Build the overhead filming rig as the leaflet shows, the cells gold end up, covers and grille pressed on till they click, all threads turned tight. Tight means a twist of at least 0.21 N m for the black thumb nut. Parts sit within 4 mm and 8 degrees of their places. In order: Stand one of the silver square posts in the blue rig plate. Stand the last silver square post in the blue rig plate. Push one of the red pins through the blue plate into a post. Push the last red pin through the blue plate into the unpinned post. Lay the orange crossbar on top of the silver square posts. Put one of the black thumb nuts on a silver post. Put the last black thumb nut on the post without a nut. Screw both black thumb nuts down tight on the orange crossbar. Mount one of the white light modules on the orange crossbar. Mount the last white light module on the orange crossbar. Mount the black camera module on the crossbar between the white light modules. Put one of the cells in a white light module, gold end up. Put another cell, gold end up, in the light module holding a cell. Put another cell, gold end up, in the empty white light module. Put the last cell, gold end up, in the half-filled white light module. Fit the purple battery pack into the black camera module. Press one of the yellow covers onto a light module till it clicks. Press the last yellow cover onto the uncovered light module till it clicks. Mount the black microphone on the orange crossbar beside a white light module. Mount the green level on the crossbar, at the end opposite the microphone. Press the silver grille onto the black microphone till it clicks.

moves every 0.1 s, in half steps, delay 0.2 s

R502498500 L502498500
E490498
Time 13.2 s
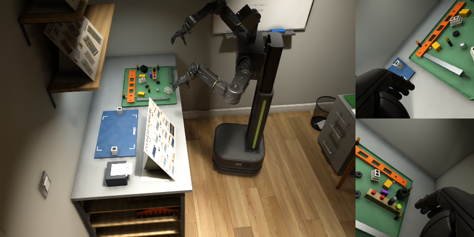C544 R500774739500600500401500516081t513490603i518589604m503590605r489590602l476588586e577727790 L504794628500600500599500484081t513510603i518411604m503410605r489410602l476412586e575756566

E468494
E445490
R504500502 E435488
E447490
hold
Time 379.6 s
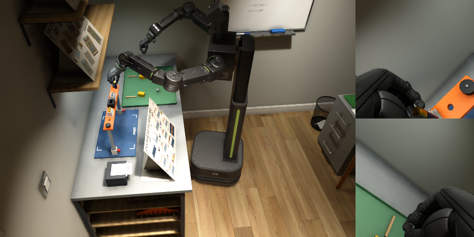C544 R436782723500600500400500508000t513537604i520544605m504543605r492535550l482533546e520724767 L401761603501600500600499500006t512470604i520450605m505452605r492464547l482465543e491735570

L495526495
hold
hold
hold
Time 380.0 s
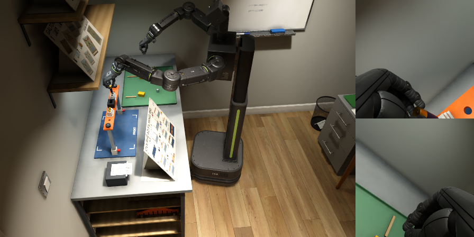C544 R436782723500600500400500508000t513537604i520544605m504543605r492535550l482533546e520724767 L396765599500600500600500505006t512470604i520450605m505452605r492464547l482465543e489736573

hold
L504498501
hold
L507498503
L511500506499500504500
L514502508497500505500
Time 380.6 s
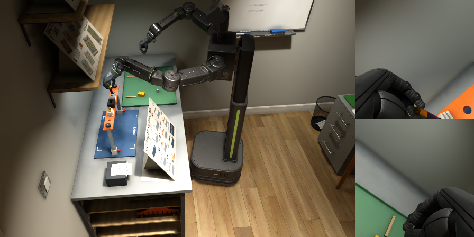C544 R436782723500600500400500508000t513537604i520544605m504543605r492535550l482533546e520724767 L396766599500600500600500506006t512470604i520450605m505452605r492464547l482465543e489737572

L511504506
L507504503
L504504501
L502504500
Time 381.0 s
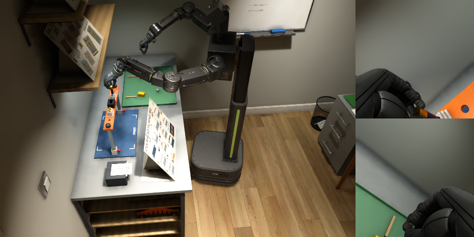C544 R436782723500600500400500508000t513537604i520544605m504543605r492535550l482533546e520724767 L398766600498600499600502506006t512470604i520450605m505452605r492464547l482465543e490737571

L502506500
L504506499e498496502
L504506501
L504504501i499508497m501505498
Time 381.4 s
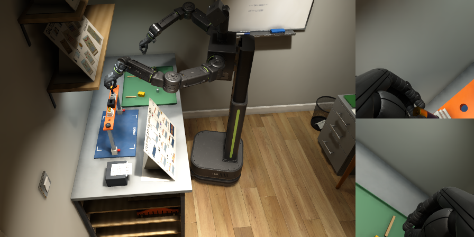C544 R436782723500600500400500508000t513537604i520544605m504543605r492535550l482533546e520724767 L398767600498600498600502506006t512470604i520450605m505452605r492464547l482465543e490738571

hold
hold
hold
hold
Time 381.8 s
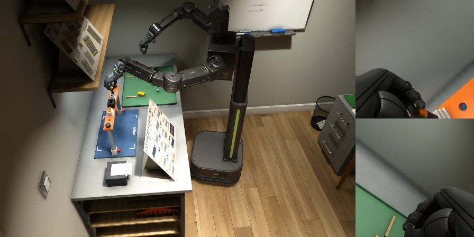C544 R436782723500600500400500508000t513537604i520544605m504543605r492535550l482533546e520723767 L398768600498600498600502506006t512470604i520451605m506452605r492464547l482465543e490737570

hold
hold
L505498503
hold
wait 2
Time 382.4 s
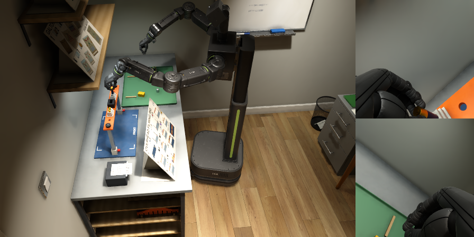C544 R436782723500600500400500508000t513537604i520544605m504543605r492535550l482533546e520723767 L398769600498600498600502506006t512470604i521451605m506452605r492464547l482465543e490737570

L502506502
L502516502502500502500
L500528502
L502536502
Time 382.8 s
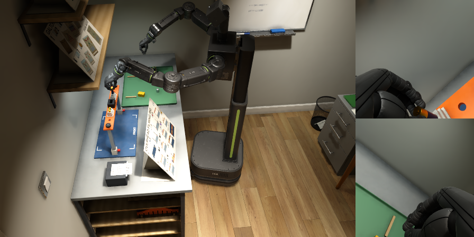C544 R436782723500600500400500508000t513537604i520544605m504543605r492535550l482533546e520723767 L398769600498600498600502506006t512470604i521451605m506452605r492464547l482465543e491737570

L502536502
L502530502
L502518502
hold
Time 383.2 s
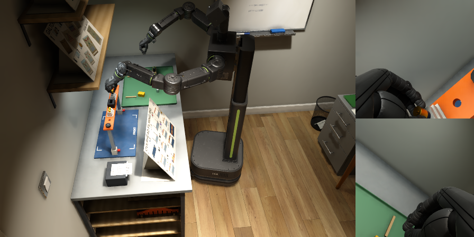C544 R436782723500600500400500508000t513537604i520544605m504543605r492535550l482533546e520723767 L398775600497600499600503506006t512470604i521451605m506452605r492464547l482465543e491740569

hold
hold
R491518520500506500500t500501499i500500499m500500499r500500501l500500501 L502502502500502500500t501494498i499504499m500503499
R478538538500510500500t499493500i500506500m501506500r500500502 Lt500501500i500501500m500501500
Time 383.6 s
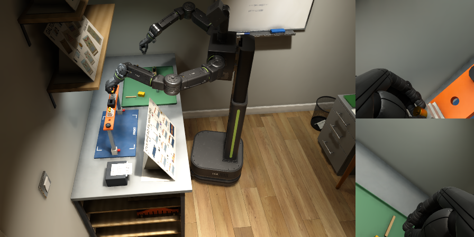C544 R436782723500600500400500508000t513537604i520544605m504543605r492535550l482533546e520723767 L398776600497600499600503506006t512470604i521451605m506452605r492464547l482465543e491741569

R463560566500518500500t499484501i500512501m501514501r500499504l500500501 Li500499500m500499500
R452572582500522500500t499482501i500514501m501515501r500499504l500500501 Lt500501500i500498500m500498500
R444580595500526500500m500510500l500500501 L502500502500498500500t500501500i500497500m500497500
R441582600500526502500l500500501e468556481 L502496502t500502500i500496500m500496500
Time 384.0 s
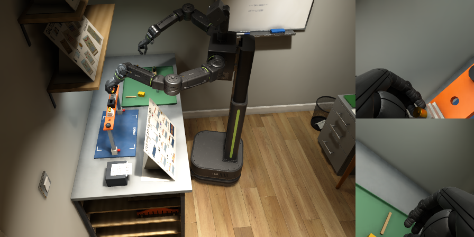C544 R432788729500600500401500514012t512527604i520553606m505553606r492534554l482533547e519726767 L398776600497600499600503505008t512472605i521450605m506451605r492464547l482465543e491741569

R441586600500528502500l500500501e464556472 L504482501t500506500i500491501m500491501r500502502l500500502
R442590598500526502500t501500500l500500501 L504466501t500506500i500490501m500490501r500502503l500501503
R449592588500526502500l500500501 L509448503500504500500i499496500m500495500r500502506l501502504
R459594576502522502500l500500501 L518440509500508498500i499501500m500500499l501501504
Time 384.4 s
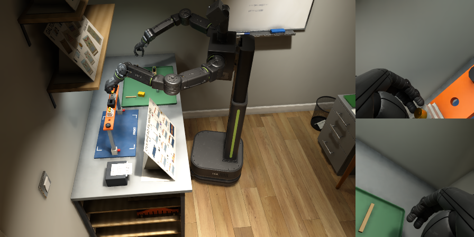C544 R423801745501600499404501528028t512519604i520560606m505559605r492534555l482533548e514735765 L397775600497600499600503506019t512476605i521444605m506444605r492465548l482465544e491740569

R471592554502518502500 L543440525500520498500m500502500l500500503
R482584534502512502500l500499501 L572446542500532498500r500500502l500500501
R493570518 L602464559500542498500r500500502l500500501
R499552506 L620480568500548498500e542494450
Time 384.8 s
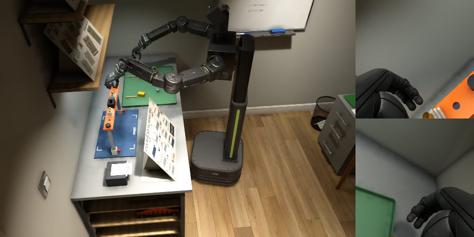C544 R415816756501600499408501539027t512519604i520560606m505559605r492534555l482533549e509746759 L401767602497600499600503500024t512479605i520442606m506442605r492466553l482467549e491738569

R502532502 L629496575499550496500l500500501e542500452
L632506578499550496500
L627510577501548496500
R504502499 L621512574501546494500
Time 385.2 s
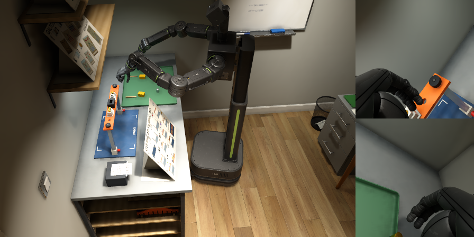C544 R415824757501600500409501541027t512519604i520560606m505559605r492534555l482532550e507753755 L419764613497600499597502475023t512479605i520443606m506443606r492466555l482467549e498737560

L607510564501542494500
L593506556501536496500
L575502544501530496500
L557500535502522498500
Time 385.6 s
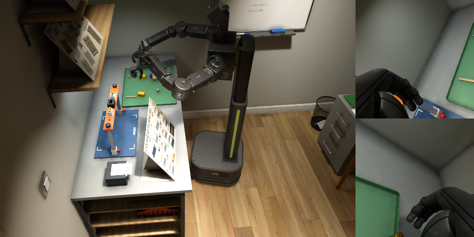C544 R415825757500600500409500541027t512519604i520560606m505559605r492534555l482532550e507754754 L437765624499600499588501452023t512479605i520443606m506443606r492466555l482467550e503738555

L536500520500514498500
L520500511
hold
hold
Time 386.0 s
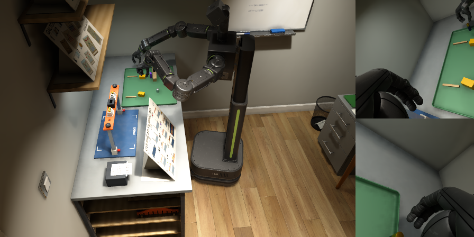C544 R415825757500600500409500541027t512519604i520560606m505559605r492534555l482532550e507754754 L445766629499600499582500442023t512479605i520443606m506443606r492466555l482467550e504739554

hold
R504508499
R502520500500502502500
R502530500
R502532500t500503500i500495500m500497500
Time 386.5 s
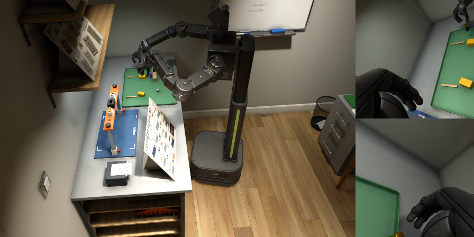C544 R415826757500600500409500541027t512519604i520560606m505559605r492534555l482532550e507754754 L446766629500600499581500442023t512479605i520443606m506443606r492466555l482467550e504739554

R504528499t500505500i500493500m500495500
R504520499t500505500i500493499m500495500
R504514499t500504500i500493499m500495500
Rt500504500i500494500m500495500
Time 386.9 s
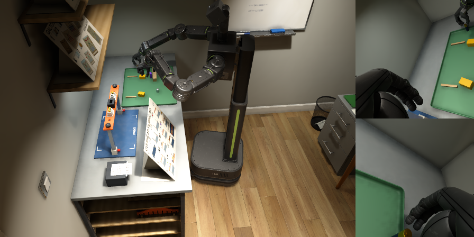C544 R414831757500600500409500541020t512523604i520554606m505556605r492534555l482532550e506758752 L446766629500600499581500442023t512479605i520443606m506443606r492466555l482467550e504739554

Rt500504500m500495500
R504500499t500504500i500495500m500495500
R504500499t501500500i500497500m500495500
Rt500501500m500499500
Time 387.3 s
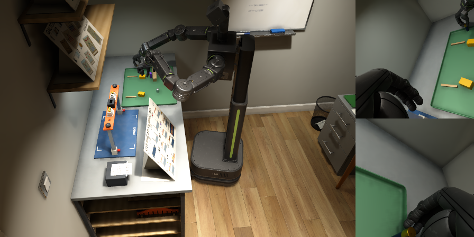C544 R414832757500600500409500541010t512527605i520548606m505550605r492534555l482532550e506759751 L446766629500600499581500442023t512479605i520443606m506443606r492466555l482467550e504739554

Rt501507498i499497499m500498499
Rt501513496i498495498m500497498r500500498l501501498
Rt501516495i498493497m500494497
Rt501514495r500500497l501501498
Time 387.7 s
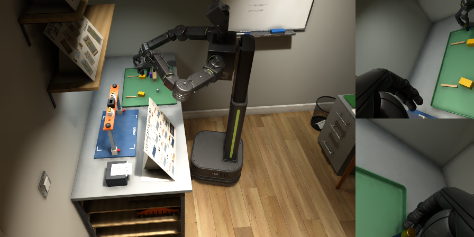C544 R414832757500600500409499541008t513527605i521547606m505548606r492534555l482532550e506759751 L446766629500600499581500442023t512479605i520443606m506443606r492466555l482467550e504739554

R504490501l500500498
R504476501m499494497r500500498l500500498
R506458499r500500498l500500498
R508440499498498500500e508456523
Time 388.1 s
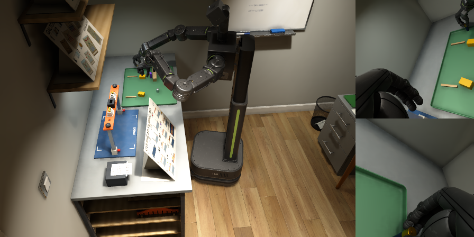C544 R414832757500600500409500541006t512529604i520547606m506548605r492534552l482533547e506759751 L446766629500600499581500442023t512479605i520443606m506443606r492466555l482467550e504739554

R513420494498496500500r500500498l500501498e512442532
R521400490500494500500e517426540
R530384485500492500500t501512496m500493496r500500498l500501498e528416546
R539374481500492500500
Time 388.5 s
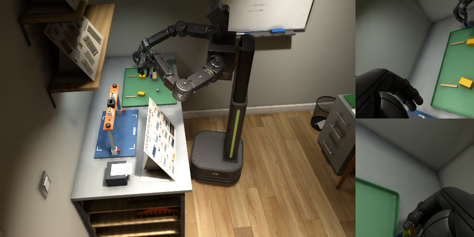C544 R415823757499600500408499540005t513529604i520546605m505548605r492534550l482534545e507753755 L446766629500600499581500442023t512479605i520443606m506443606r492466555l482467550e504739554

R545370478500490498500
R548368475500490498500r500501499
R550370473500488498500
R550370471498488498500e544430529
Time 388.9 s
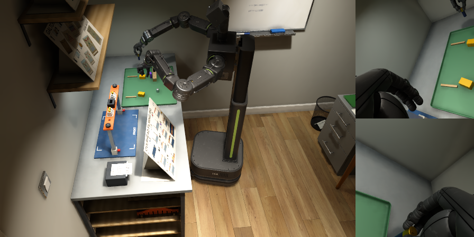C544 R420803754499600500407499536005t513529604i520546605m505548605r492534548l482535543e513739763 L446766629500600499581500442023t512479605i520443606m506443606r492466555l482467550e504739554

R550374471498488498500e541436523
R546378474500490498500r499501499
R542390476500490498500
R537404479
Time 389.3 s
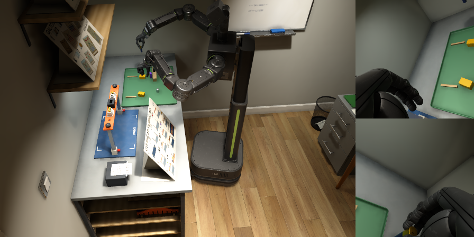C544 R428783750499600500405499530005t513529604i520546605m505548605r492535548l482535543e520728769 L446766629500600499581500442023t512479605i520443606m506443606r492466555l482467550e504739554

R530422485500494500500
R522438488500494500500
R517456493
hold
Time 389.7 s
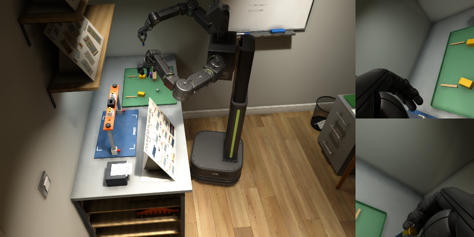C544 R433769746499600500404499526005t513529604i520546605m505548605r491535547l482535543e526722771 L446766629500600499581500442023t512479605i520443606m506443606r492466555l482467550e504739554

hold
hold
hold
hold
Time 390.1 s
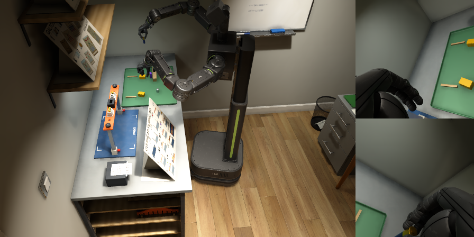C544 R434765746499600500403499525005t513529604i520546605m505548605r491535547l482535543e527720772 L446766629500600499581500442023t512479605i520443606m506443606r492466555l482467550e504739554

B500506507
B500517518
B500529531
B499540542
B498549552
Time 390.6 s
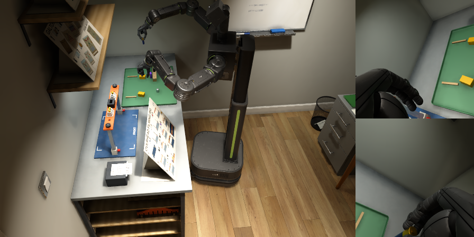C544 R432765742499600499403499523005t513529604i520546605m505548605r491535547l482535543e524720768 L446765625500600499582499443023t512479605i520443606m506443606r492466555l482467550e506739550

B498557560
B498561565
B497563567
B497562567
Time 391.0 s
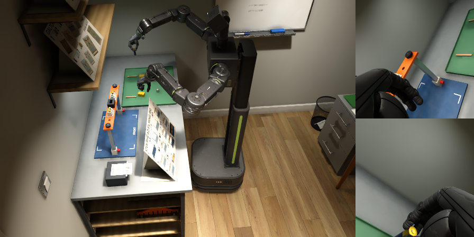C544 R420765698499600500400499508005t513529604i520546605m505548605r491535547l482535543e507720739 L450766585500600499590500456023t512479605i520443606m506443606r492466555l482467550e521739521

B497559564
B498554558
B499546549
Rt500511497r500501500 B499536538
